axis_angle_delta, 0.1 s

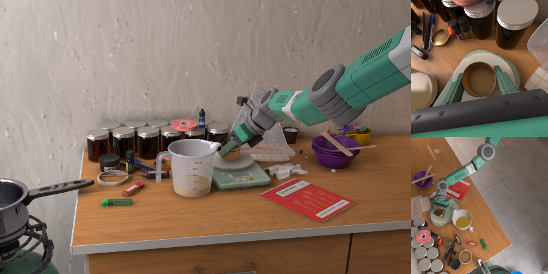R 671 273 64, 47 47 -75, 71 -71 0, 58. Base. Camera -721 593 630, 92 -16 -35, -17 -99 2

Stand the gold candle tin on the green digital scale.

position: 0.0 0.0 -0.8; rotation: -0.13 0.34 -0.93 0.3; gripper: 7.8
